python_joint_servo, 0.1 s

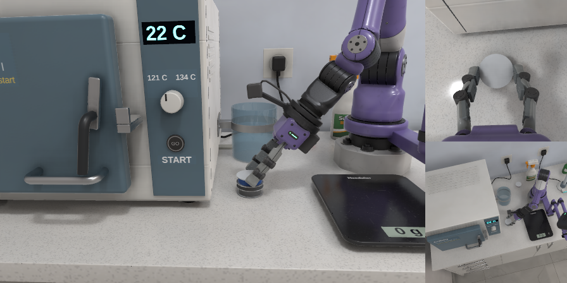R joints -57 17 144 32 -2 54, 258 144 39, 62 -2 -78, -4 -100 0, 46. Camera 287 680 259, 7 -95 -29, -100 -7 -3
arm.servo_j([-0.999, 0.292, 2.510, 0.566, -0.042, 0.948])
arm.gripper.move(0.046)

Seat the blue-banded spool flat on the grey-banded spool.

arm.servo_j([-1.000, 0.320, 2.505, 0.566, -0.061, 0.961])
arm.gripper.move(0.042)
